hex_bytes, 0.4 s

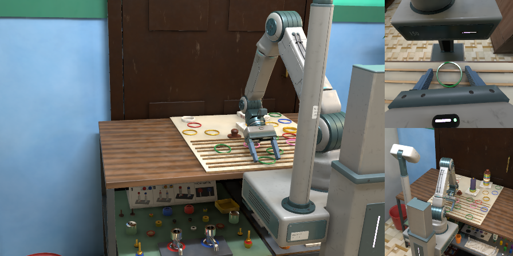R 288 569 1427, 23 71 -66, -94 0 -33, 80. Base. Camera 599, 1 31 95, 100 -3 0

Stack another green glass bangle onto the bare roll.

7FF800800800810800754800800800
